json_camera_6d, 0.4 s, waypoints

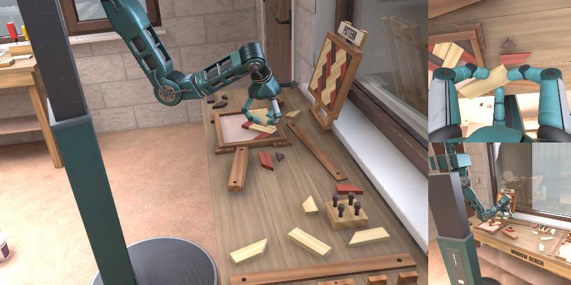R 163 -65 1240, 9 87 48, -53 45 -72, 35, tips 0 -29 137, 20 12 136, -22 13 137. Base. Camera 1479, -10 -87 -48
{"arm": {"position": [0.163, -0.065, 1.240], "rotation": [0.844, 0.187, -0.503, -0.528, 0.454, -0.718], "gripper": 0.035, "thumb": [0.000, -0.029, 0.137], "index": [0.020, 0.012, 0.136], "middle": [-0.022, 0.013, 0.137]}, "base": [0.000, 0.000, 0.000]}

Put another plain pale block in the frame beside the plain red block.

{"arm": {"position": [0.146, -0.087, 1.339], "rotation": [0.961, 0.051, -0.271, -0.261, 0.493, -0.830], "gripper": 0.020, "thumb": [0.000, -0.026, 0.135], "index": [0.019, 0.012, 0.136], "middle": [-0.019, 0.009, 0.134]}, "base": [0.000, 0.000, 0.000]}
